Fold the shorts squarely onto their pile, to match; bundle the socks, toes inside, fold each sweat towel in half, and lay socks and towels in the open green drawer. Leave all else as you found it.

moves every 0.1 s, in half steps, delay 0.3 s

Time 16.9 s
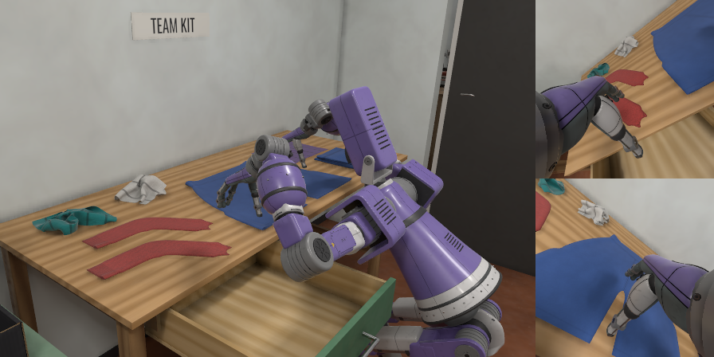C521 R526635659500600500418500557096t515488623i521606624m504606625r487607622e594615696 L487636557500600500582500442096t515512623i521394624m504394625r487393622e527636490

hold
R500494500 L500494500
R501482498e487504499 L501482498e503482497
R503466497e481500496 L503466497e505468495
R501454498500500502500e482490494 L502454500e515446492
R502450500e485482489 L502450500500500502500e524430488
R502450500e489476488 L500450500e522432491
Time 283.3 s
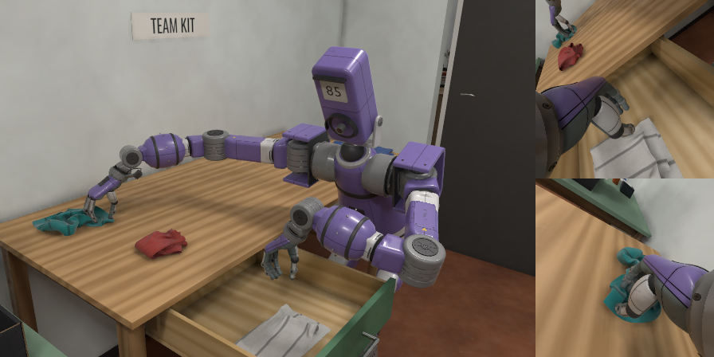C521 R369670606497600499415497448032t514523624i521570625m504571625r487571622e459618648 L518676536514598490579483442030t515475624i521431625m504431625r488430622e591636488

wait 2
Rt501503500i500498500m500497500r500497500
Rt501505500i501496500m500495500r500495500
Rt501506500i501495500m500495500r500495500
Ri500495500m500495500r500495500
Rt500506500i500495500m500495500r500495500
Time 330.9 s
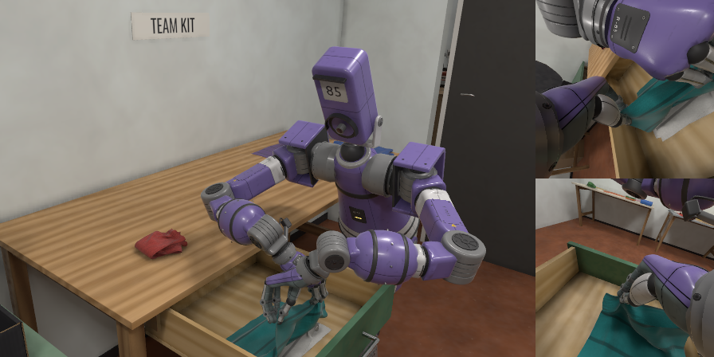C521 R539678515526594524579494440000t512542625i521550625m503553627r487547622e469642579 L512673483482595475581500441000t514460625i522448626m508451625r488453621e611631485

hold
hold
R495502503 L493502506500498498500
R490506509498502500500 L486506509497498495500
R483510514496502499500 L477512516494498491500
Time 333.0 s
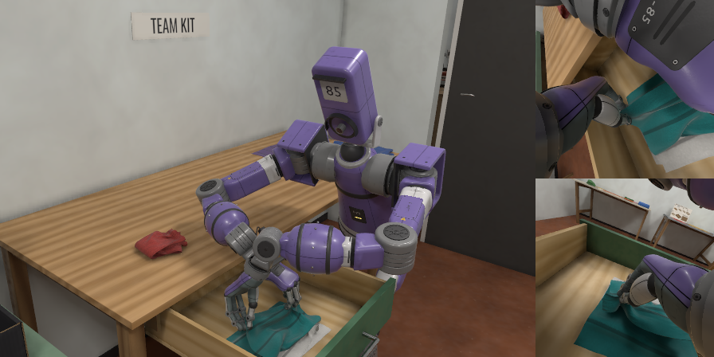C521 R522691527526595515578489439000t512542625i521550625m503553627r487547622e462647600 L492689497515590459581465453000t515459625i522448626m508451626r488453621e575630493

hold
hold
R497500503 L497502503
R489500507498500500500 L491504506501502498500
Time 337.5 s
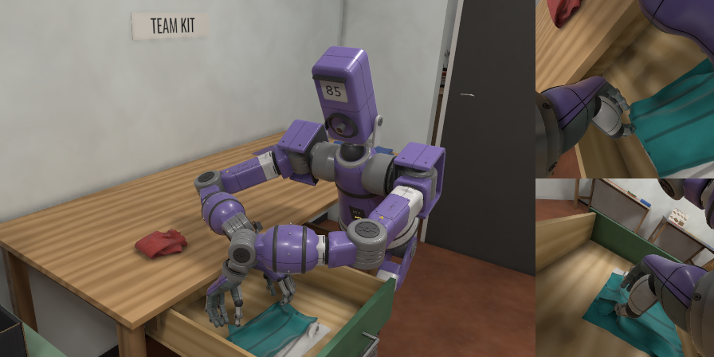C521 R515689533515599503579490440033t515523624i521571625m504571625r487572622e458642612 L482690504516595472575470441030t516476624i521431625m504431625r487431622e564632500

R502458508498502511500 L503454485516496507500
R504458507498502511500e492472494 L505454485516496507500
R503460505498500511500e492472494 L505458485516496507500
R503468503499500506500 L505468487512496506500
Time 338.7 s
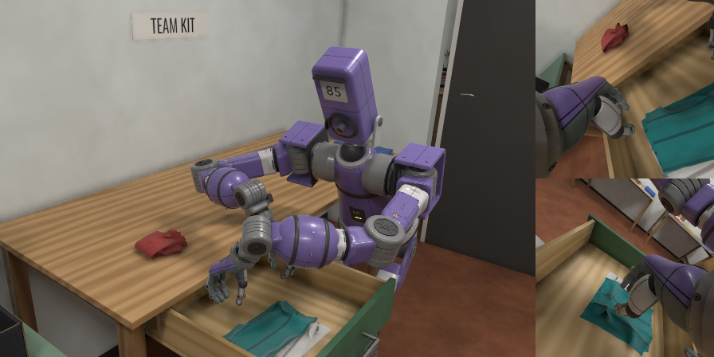C521 R515671536500600500579500438034t515523624i521571625m504572625r487572622e456633610 L483671499507600495580491441030t516476624i521431625m504430625r487431622e569628495

R496436491502490500500i500504500 L501436494506492507500r500494500
R496424484502486500500 L504424489506490507500
R496418474500484500500 L507420484506488507500e515460486
R496424466500484500500 L515426474503486505500
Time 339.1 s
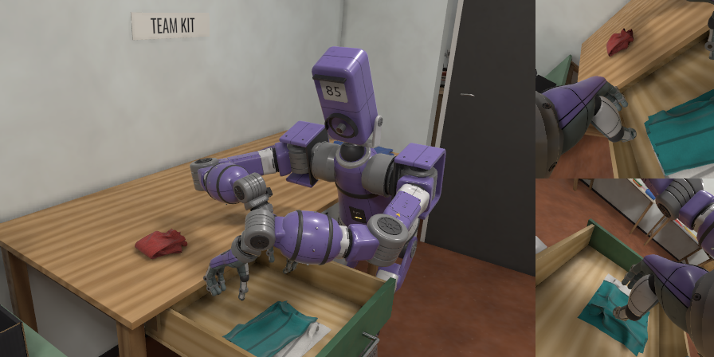C521 R515661534500600500582501442051t515514624i521580625m504580625r487580622e455629607 L483661499503600498583497444051t514486624i521420625m504420625r487420622e571625494

R499434459500484500500e510466444 L528434461501486504500
R502448454500486500500 L540448450500488502500
R505456452500488500500 L546456442500488500500
R507466451500490500500 L552466439502488500500
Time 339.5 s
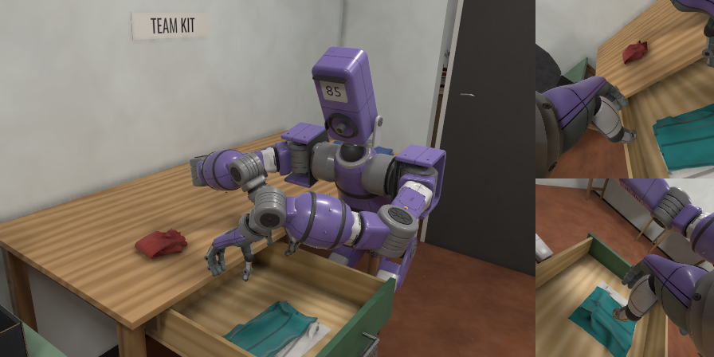C521 R514647528500600500587500451051t515514624i521580625m504580625r487580622e457623597 L486647494500600500587500452052t515487624i521420625m504420625r487419622e576618491

R507474451500490500500 L553472436500490500500
R507482451500490500500 L553482438500492500500
R509486451500492500500 L555486436500492500500
R508492455500494500500 L552492439500492498500e537492491
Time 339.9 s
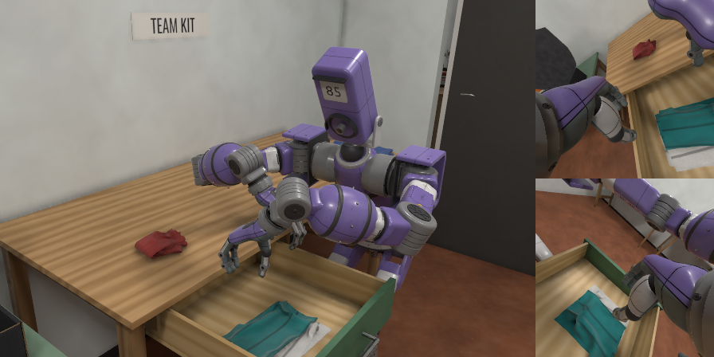C521 R515639518500600501591500459051t515514624i521580625m504580625r487580622e461619585 L497640481499600500591501459052t515487624i521420625m504420625r487419622e584615487

R506496466498494500500 L540496452500494498500e525492494
R505498476 L526498469e518494498
L513500485500498500500
hold
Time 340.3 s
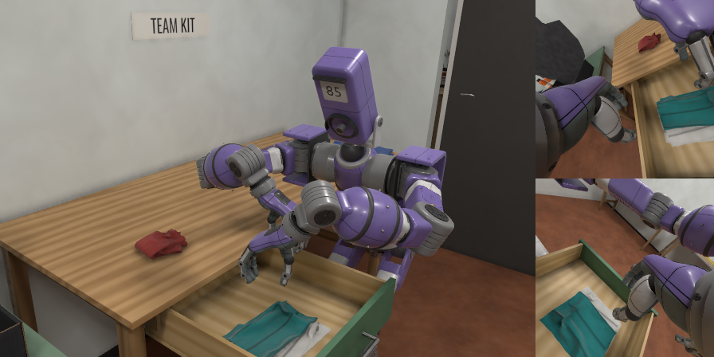C521 R517637509500600501593500464051t515514624i521580625m504580625r487580622e466617576 L507637469500600500593501464052t514487624i521420625m504420625r487419622e591614485

hold
hold
B499499496
B497498489
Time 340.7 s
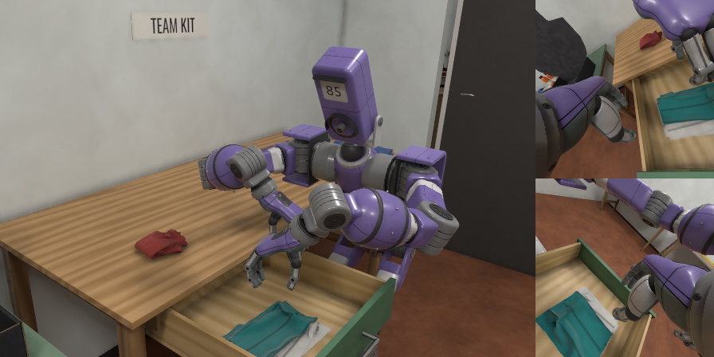C521 R517637507500600500593500464051t515514624i521580625m504580625r487580622e466617575 L509637467499600500594501465052t515487624i521420625m504420625r487419622e593614485

B494497479
B491495469
B488493458
B485492450
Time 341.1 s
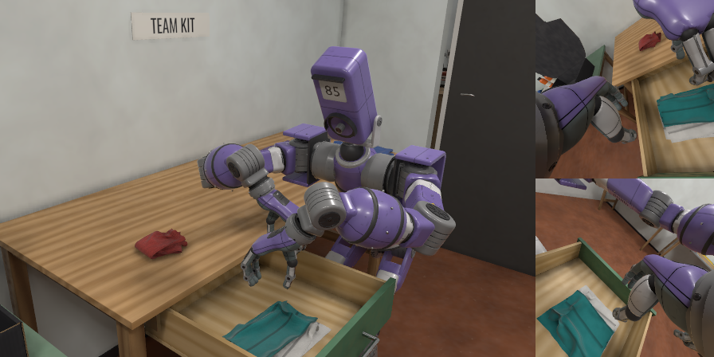C521 R514637511500600500592500461051t515514624i521580625m504580625r487580622e466617580 L505638471500600500592501462052t515487624i521420625m504420625r487419622e589614486

B483491442
B482490436
B480490429
B478489425
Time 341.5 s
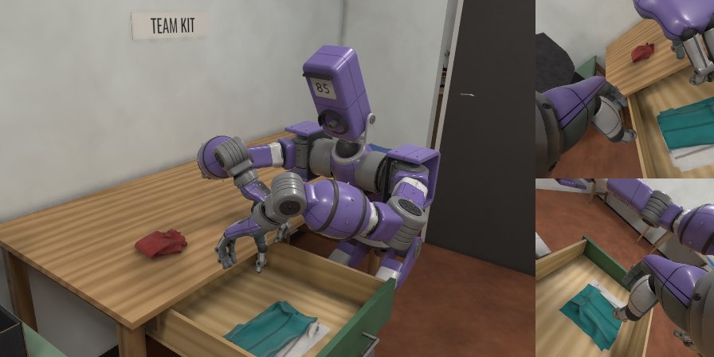C521 R501637531500600500585500447051t515514624i521580625m504580625r487580622e464617603 L484637493500600500585501447052t514487624i521420625m504420625r487419622e573614493

B477488421
B476488419
B476488418
B475488417
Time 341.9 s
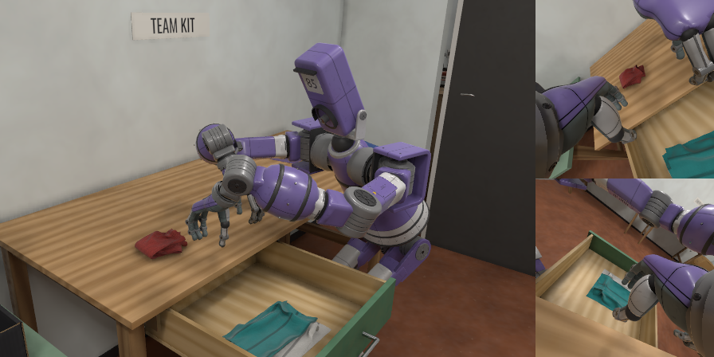C521 R489637558500600500573500431051t515514624i521580625m504580625r487580622e467617640 L465637524500600500573500432052t514487624i521420625m504420625r487419622e550614509

B476488418
B476488419
B478488422
B480489429
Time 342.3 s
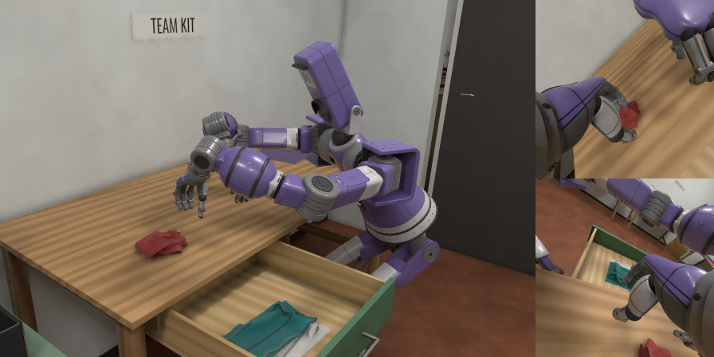C521 R482637594500600500554500416051t515514624i521580625m504580625r487580622e481617678 L451637566500600500555500416052t514487624i521420625m504420625r487419622e529614531

B481490434
B482491439
B485492448
B487493456
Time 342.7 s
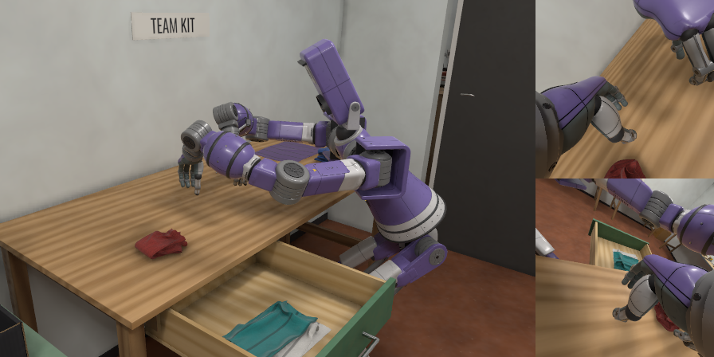C521 R483637626500600500535500406051t515514624i521580625m504580625r487580622e500617709 L447638606500600500535500406052t514487624i521420625m504420625r487419622e516614555

B490495466
B493496474
B496497484
B498499493
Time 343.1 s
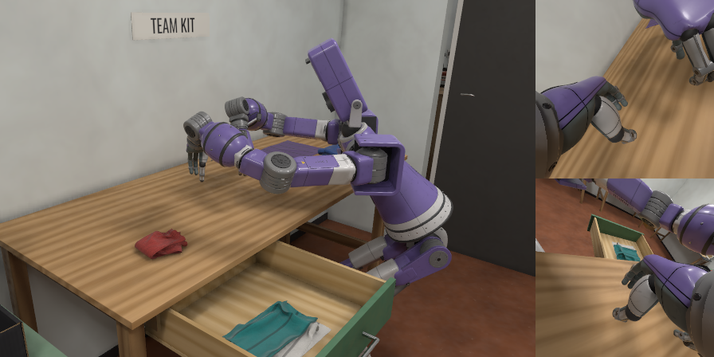C521 R488637647500600500521500402051t515514624i521580625m504580625r487580622e515617725 L449637632500600500522500402052t515487624i521420625m504420625r487419622e510614571

B500498494
B502495486
B503492476
B503488466
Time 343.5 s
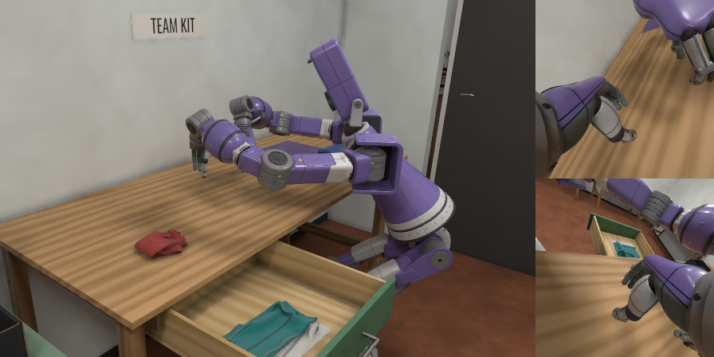C521 R488637650500600500519500402051t515514624i521580625m504580625r487580622e519617729 L450637637500600501519501402052t514487624i521420625m504420625r487419622e509614575

B504485457
B505482449
B505479440
B506477434
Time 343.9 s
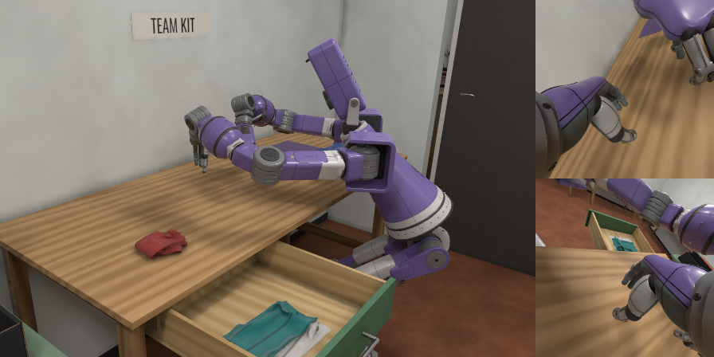C521 R489637669500600500508500400051t515514624i521580625m504580625r487581622e526617742 L448637660500600501508501400052t514487624i521420625m504420625r487419622e502614589

B506475427
B506473423
B506472420
B507471418
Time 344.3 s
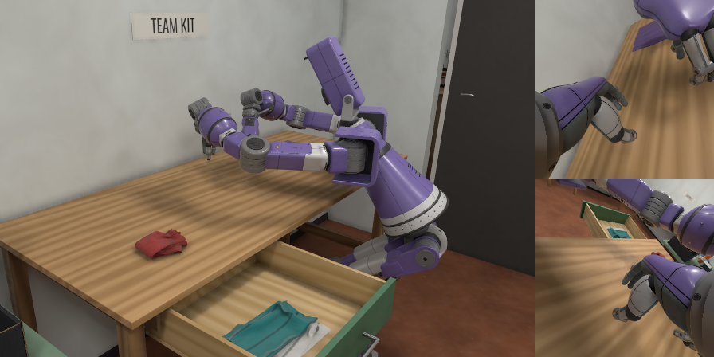C521 R494637703500600500488500401051t515514624i521580625m504580625r487581622e544617766 L453638702500600501488501401052t514487624i521420625m504420625r487419622e491614620

B507471415
B507470414
B507471417
B506472420
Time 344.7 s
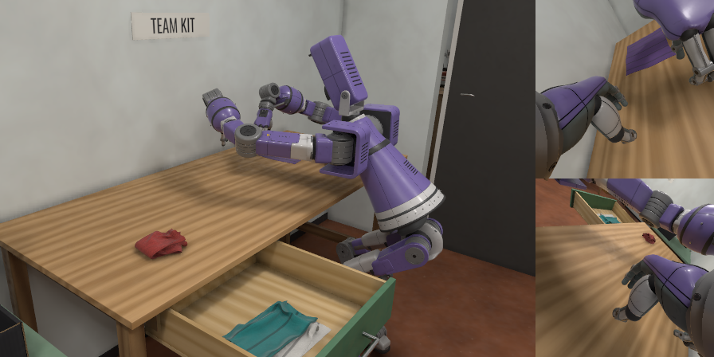C521 R507637737500600500467500406051t515514624i521580625m504580625r487581622e573617790 L466638744500600500468500405052t514487624i521420625m504420625r487419622e487614661

B506473422
B506475427
B506477433
B505479440
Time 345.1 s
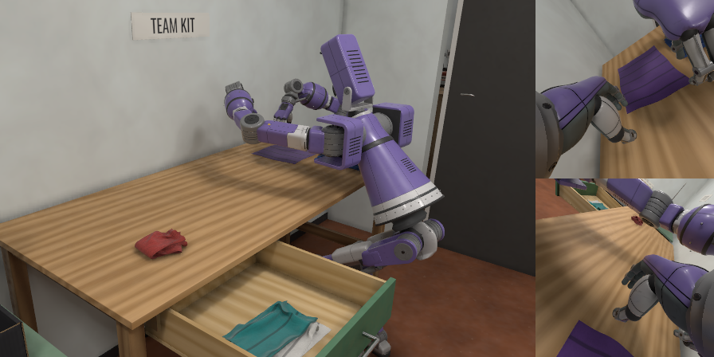C521 R533637774500600500444500417051t515514624i521580625m504580625r487581622e606617807 L496637792500600500444500417052t514487624i521420625m504420625r487419622e493614702

B505482447
B504485457
B503488465
B503491474
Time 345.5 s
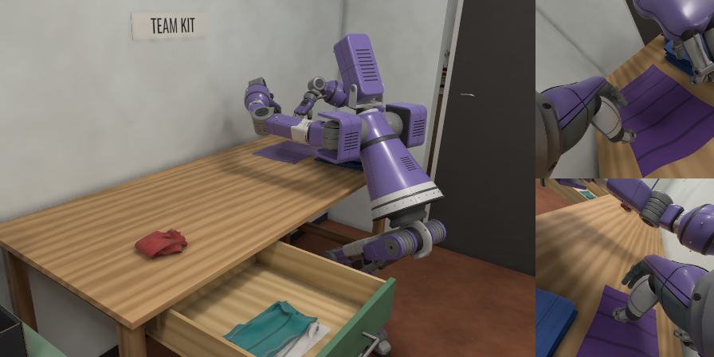C521 R554637794500600500431500428051t515514624i521580625m504580625r487581622e634617814 L521637818500600500431500428052t515487624i521420625m504420625r487419622e503614731

B502495484
L498500499
hold
hold
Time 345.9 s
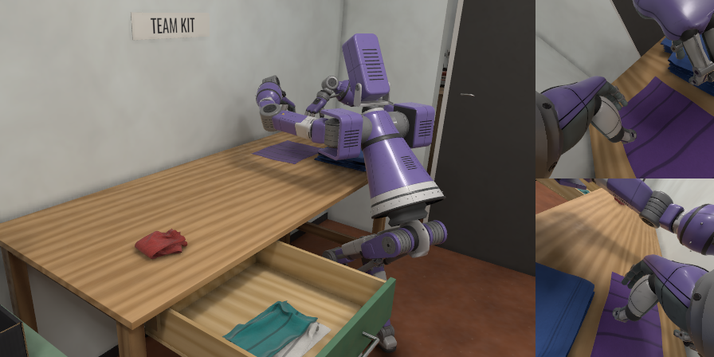C521 R564637801500600500426500433051t515514624i521580625m504580625r487581622e647617816 L531637827500600500426500432052t514487624i521420625m504420625r487419622e510614743

hold
hold
R494506501500498500500 L491506504500498500500
R487514505500494500500 L478514509500494500500
